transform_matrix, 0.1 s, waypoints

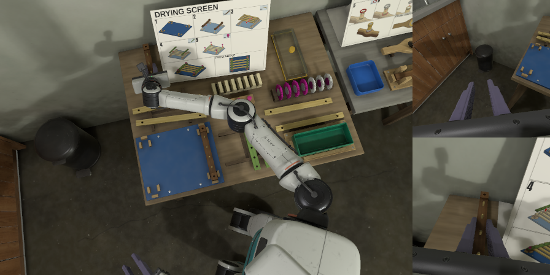R 694 -582 857, 40 -65 -64, -85 -52 0, 23. L 475 95 975, 69 -25 -68, -34 -94 0, 31. Base. Camera 302 -119 1921, 8 -23 -97, -95 -31 -1
right matrix: 0.334 -0.852 0.402 0.694 -0.549 -0.523 -0.652 -0.582 0.766 -0.003 -0.643 0.857; gripper: 0.023
left matrix: 0.642 -0.339 0.688 0.475 -0.230 -0.941 -0.249 0.095 0.731 0.002 -0.682 0.975; gripper: 0.031
base: 0.000 0.000 0.000

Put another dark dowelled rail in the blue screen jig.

right matrix: 0.334 -0.851 0.406 0.693 -0.545 -0.526 -0.653 -0.578 0.769 -0.003 -0.640 0.885; gripper: 0.000
left matrix: 0.640 -0.336 0.691 0.476 -0.228 -0.942 -0.247 0.096 0.734 0.001 -0.679 0.975
